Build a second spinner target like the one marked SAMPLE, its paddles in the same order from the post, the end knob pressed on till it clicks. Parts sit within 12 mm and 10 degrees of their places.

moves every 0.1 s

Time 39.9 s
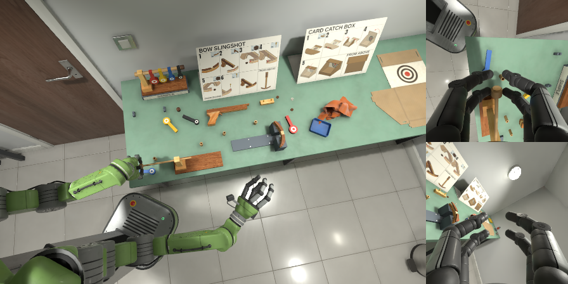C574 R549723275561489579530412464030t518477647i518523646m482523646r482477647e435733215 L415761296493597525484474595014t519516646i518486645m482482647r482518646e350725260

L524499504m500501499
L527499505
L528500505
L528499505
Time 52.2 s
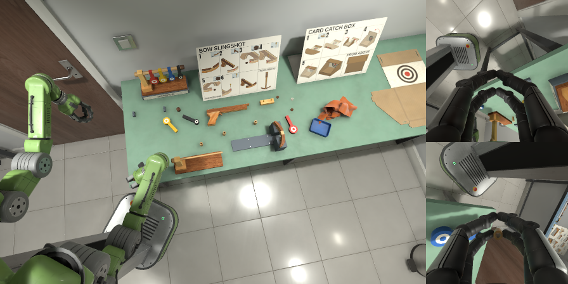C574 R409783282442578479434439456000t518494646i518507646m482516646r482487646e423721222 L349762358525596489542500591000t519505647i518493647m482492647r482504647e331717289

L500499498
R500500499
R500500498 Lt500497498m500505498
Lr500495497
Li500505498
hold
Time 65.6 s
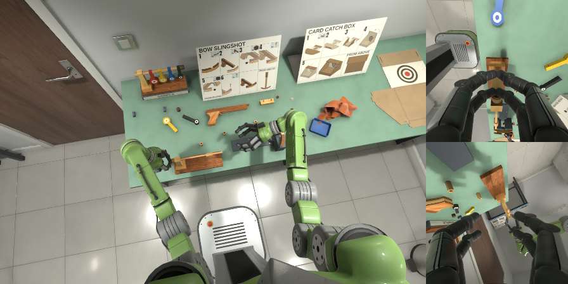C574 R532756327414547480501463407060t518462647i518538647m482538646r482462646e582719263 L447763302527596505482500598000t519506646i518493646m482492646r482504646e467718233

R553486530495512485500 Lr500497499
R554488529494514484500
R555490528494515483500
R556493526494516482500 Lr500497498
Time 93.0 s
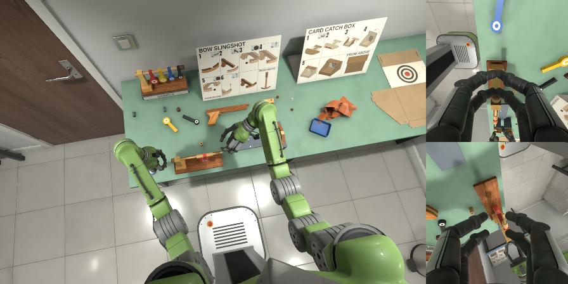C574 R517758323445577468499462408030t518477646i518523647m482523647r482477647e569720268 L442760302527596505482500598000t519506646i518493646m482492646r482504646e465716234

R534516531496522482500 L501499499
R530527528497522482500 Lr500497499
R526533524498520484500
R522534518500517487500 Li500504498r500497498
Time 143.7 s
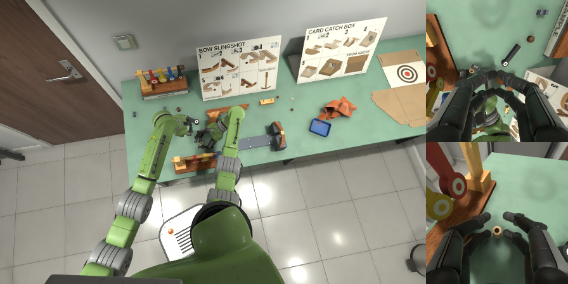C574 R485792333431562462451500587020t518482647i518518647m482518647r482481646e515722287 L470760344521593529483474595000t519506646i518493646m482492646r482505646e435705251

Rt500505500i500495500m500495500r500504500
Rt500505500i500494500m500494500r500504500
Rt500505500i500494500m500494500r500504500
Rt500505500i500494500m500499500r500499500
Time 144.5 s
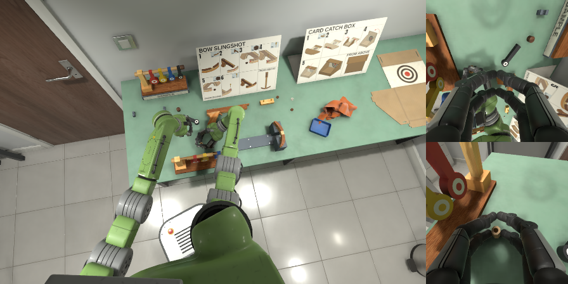C574 R485792333431562462451500587000t518494647i518507648m482513647r482483647e515722287 L470760344521593529483474595000t519506646i518493646m482492646r482505646e435705251

Rt500505496i500491494m500487495r500512496
Rt500501499i500498498m500493498r500506498
hold
hold
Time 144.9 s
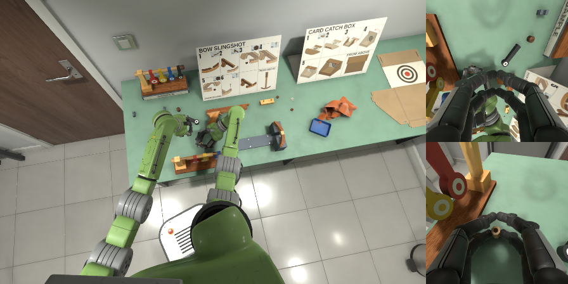C574 R485792333431562462451500587000t518493646i518506646m482512647r482484647e515722287 L470760344521593529483474595000t519506646i518493646m482492646r482505646e435705251

R500489498i500497499 L491497487502501503500
R500480499500501500500e500500494 L481495475503501505500
R502473500498505501500 L470493463503501507500
R506473501495511501500 L463491459501501507500r500496499
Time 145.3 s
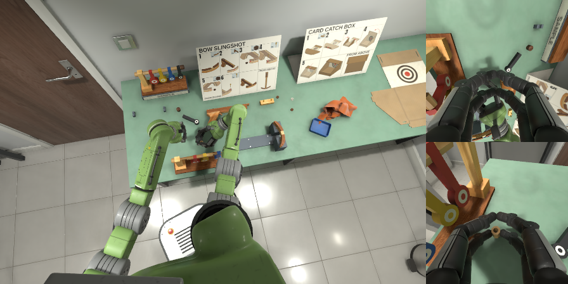C574 R485784333429561464455501590000t518493646i518506646m482512647r482484647e515722284 L461758334515593533487469594000t519506646i518493646m482492646r482505646e432711242

R513477504490519502500 L459492456498501505500
R518483507486527503500 L459493455494500502500
R523489508481533504500 L462498454489498499500
R526493506478535505500 L468503454486498495500
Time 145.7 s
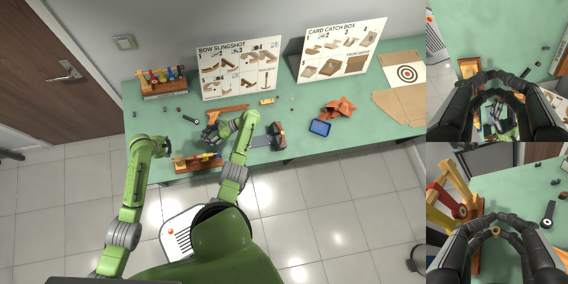C574 R493778337416552482493521597000t518493646i518506646m482512647r482484647e520720280 L446756316514596524486478596000t519506646i518493646m482492646r482504646e425716228

R528494503476536506500 L477510457484498493500
R527494499475536508500 L487513462485498492500
R527495496474534511500 L497513472488498493500
R527495495474533513500 L503511482491498494500
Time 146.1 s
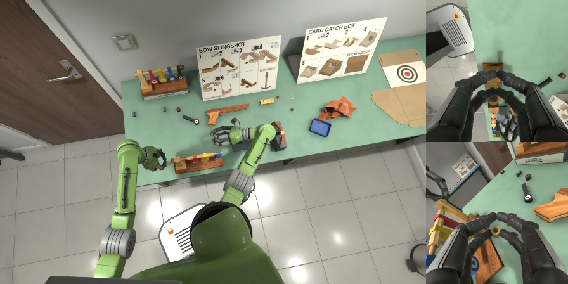C574 R504776338409539510532556576000t518493646i518506646m482512647r482484647e525720272 L442761302523597508482496598000t519506646i518493646m482492646r482504646e421716222

R527495493473532515500e506505477 L504507491
R527494491473531517500
R527493489473529520500
R527492485473528522500
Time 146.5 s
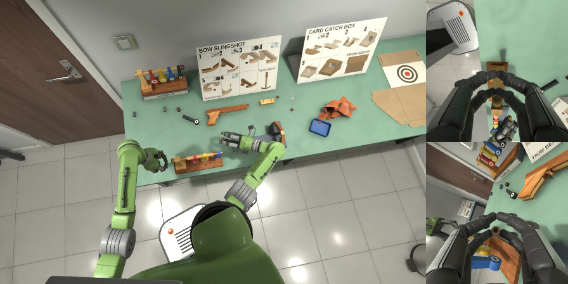C574 R516773335411525537538587532000t518493646i518506646m482512647r482484647e527721262 L443762301525597505481500598000t519506646i518493646m482492646r482504646e420716222

R527491480474527524500
R525490475475525525500
R519490472479521523500
R510490473483517520500
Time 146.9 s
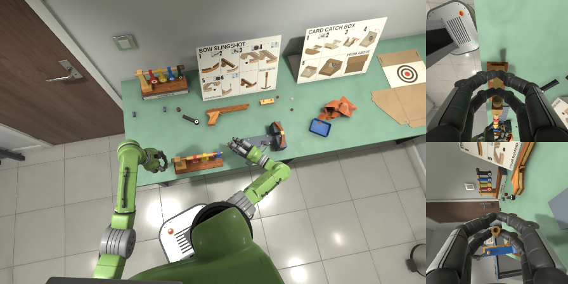C574 R526769326421514559511599491000t518493646i518506646m482512647r482484647e524719251 L443762301525597505481500598000t519506646i518493646m482492646r482504646e420716222

R500492479489511513500
R493494485494506508500
R493496492
hold
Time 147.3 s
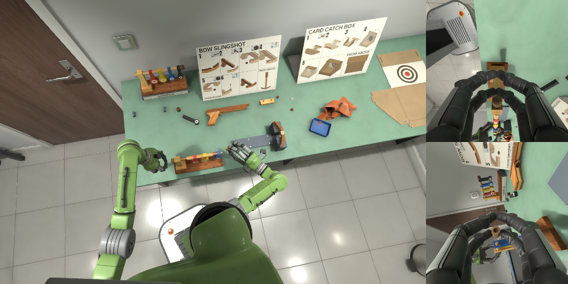C574 R524767321425511565500598482000t518493646i518506646m482512647r482484647e518717245 L443762301525597505481500598000t519506646i518493646m482492646r482504646e420716222

hold
Lr500497498
R500500498500500500500
hold
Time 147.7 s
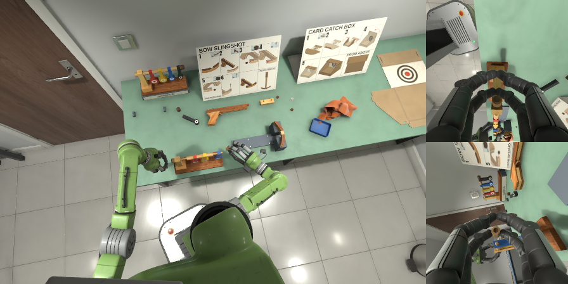C574 R525767321425511565499598482000t518493646i518506646m482512647r482484647e518717245 L443762301525597505481500598000t519506646i518493646m482492646r482505646e420716222

hold
hold
R498498496 L503500500
R496498493500500501500 L507500501
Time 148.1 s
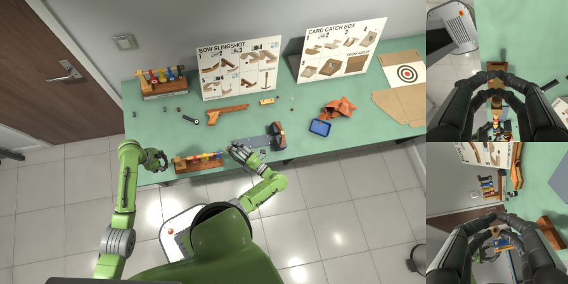C574 R524767321425511565500598482000t518493646i518506646m482512647r482484647e518717245 L443763301525597505481500598000t519506646i518493646m482492646r482505646e421716222

R495498491 L509500501
R493498490500500501500 L508499501
R493498491
R493498492500500501500
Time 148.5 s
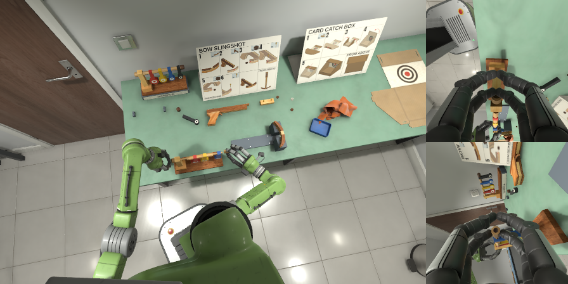C574 R522766318425511565498598482000t518493646i518506646m482512647r482484647e515716243 L446763302525597505481500598000t519506646i518493646m482492646r482505646e422715223

R493498495 L500499499
R491499497 L500499499
R488499497
R486499496
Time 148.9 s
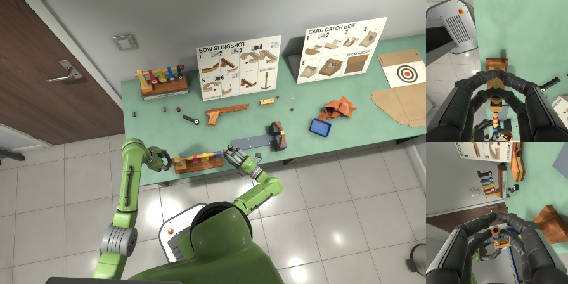C574 R518766317425510565498598482000t518493646i518506646m482512647r482484647e513716241 L446763302525597505481500598000t519506646i518493646m482492646r482505646e422715224

R482498495 L500499499
R480498495 L501499499
R479498494
R481498495e485500490 L500500498r500496499
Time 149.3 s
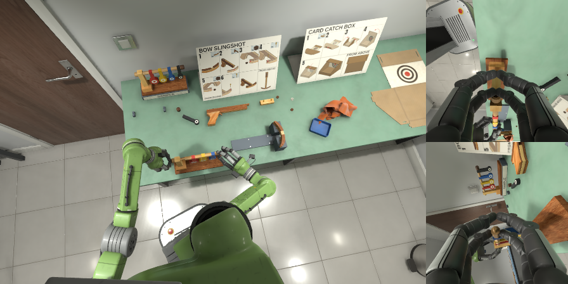C574 R510766315425511565498598482000t518493646i518506646m482511647r482484647e507715238 L447763302525597505481500598000t519506646i518493646m482492646r482505646e422715224

R483499495e487502490
R486499496e490502491
R492499497e494501495
R497499498e498501498
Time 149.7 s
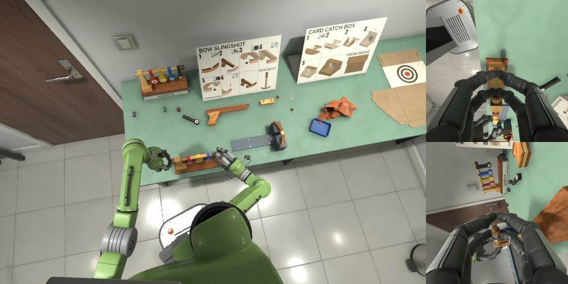C574 R505766314425510565498598482000t518493646i518506646m482511647r482484647e503715234 L447763302525597505481500598000t519506646i518493646m482492646r482505646e422716224

Re500500499
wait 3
Rt500500499i500498499m500495498r500506498
Rt500495500i500504500m500500499r500502499
Rt500489501i500511501m500506500r500498500
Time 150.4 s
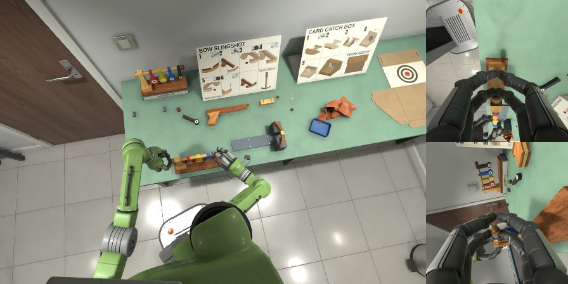C574 R505766314425510565498598482000t518492646i518507646m482512647r482483647e503715234 L447763302525597505481500598000t519506646i518493646m482492646r482504646e422716224

Rt500488501i500513501m500508500r500497500
Rm500508500r500496500
Rt500497500m500505500r500498500
Rm500502500
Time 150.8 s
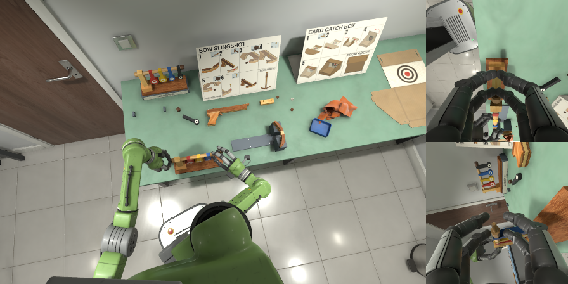C574 R505766314425510565498598482023t518480647i518519647m482520647r482480647e503715234 L447763302525597505481500598000t519506646i518493646m482492646r482504646e422716224

hold
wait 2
R509498494t500497500i500503500m500503500r500497500
R520496489500499499500
R529492489499496497500i500503500
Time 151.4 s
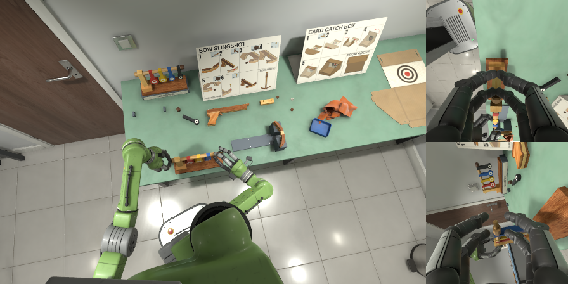C574 R508765313425510565498598482026t518479647i518521647m482522647r482479647e504715236 L447763302525597505481500598000t519506646i518493646m482492646r482505646e422716224

R532488493497491494500e521498513 Lr500497498e500499500
R531486501496485489500e527499517 Le500498500
R526487509494480485500
R518491517494477482500
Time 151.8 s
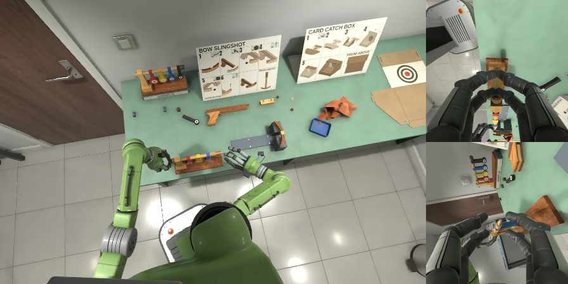C574 R521761312416524549515596478030t518477647i518523647m482523647r482477647e514714242 L447763302525597505481500598000t519506646i518493646m482492646r482505646e422715224

R511497523495475480500 L500499499
R503504528497473479500
R498508531499473478500
R493511533502473478500
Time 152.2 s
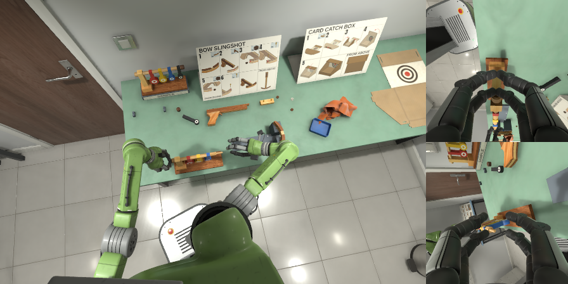C574 R523763322415550515548586485030t518477647i518523647m482523647r482477647e525711258 L447763302525597505481500598000t519506646i518493646m482492646r482505646e422715224

R489513535504473478500
R485513539505472478500
R481513541507472478500
R475512544509471478500
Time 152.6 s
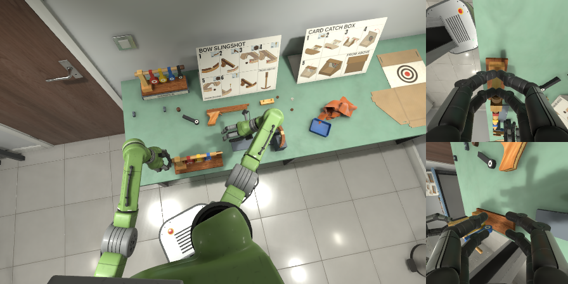C574 R518770338433573488571568515030t518477647i518523647m482523647r482477647e526711277 L447763302525597505481500598000t519506646i518493646m482492646r482505646e422715223

R470512544511471479500
R464510544513472480500
R459510542514473480500
R453510538515473481500
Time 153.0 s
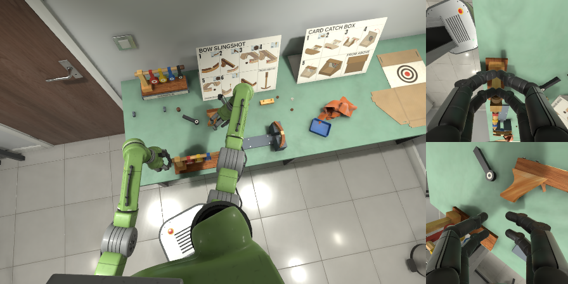C574 R507774353459589478574546549030t518477647i518523647m482523647r482477647e515711293 L447763302525597505481500598000t519506646i518493646m482492646r482505646e422715223

R449510533515474483500
R446511524515476485500
R445514517515479487500
R451518508514482489500
